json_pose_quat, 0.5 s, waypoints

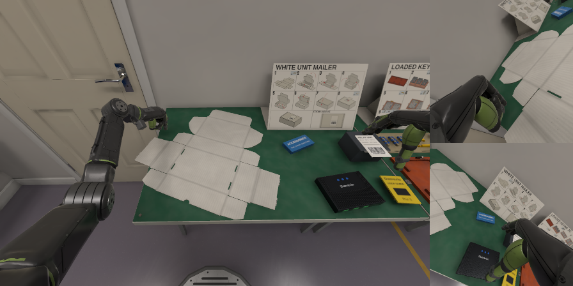R 394 -428 255, 0 0 -100, 100 0 0, 96, tips 15 -12 123, 21 106 124, 4 106 125, -13 107 122, -28 104 102. L 670 221 72, 17 -14 -98, -73 64 -22, 0, tips 21 -44 80, 17 -48 125, 6 -44 74, -10 -40 66, -22 -38 59. Base. Head 0 47. Camera 103 -2 584, 68 0 -73, 0 -100 0
{"right": {"position": [0.394, -0.428, 0.255], "rotation": [0.001, -0.707, -0.707, 0.000], "gripper": 0.096, "thumb": [0.015, -0.012, 0.123], "index": [0.021, 0.106, 0.124], "middle": [0.004, 0.106, 0.125], "ring": [-0.013, 0.107, 0.122], "little": [-0.028, 0.104, 0.102]}, "left": {"position": [0.670, 0.221, 0.072], "rotation": [0.046, -0.410, 0.906, -0.101], "gripper": 0.000, "thumb": [0.021, -0.044, 0.080], "index": [0.017, -0.048, 0.125], "middle": [0.006, -0.044, 0.074], "ring": [-0.010, -0.040, 0.066], "little": [-0.022, -0.038, 0.059]}, "base": [0.000, 0.000, 0.000], "head": [-0.001, 0.819]}

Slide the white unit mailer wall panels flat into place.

{"right": {"position": [0.420, -0.329, 0.185], "rotation": [0.018, -0.715, -0.699, 0.017]}, "left": {"position": [0.672, 0.220, 0.058], "thumb": [0.022, -0.044, 0.081], "middle": [0.006, -0.043, 0.075], "little": [-0.022, -0.038, 0.060]}}
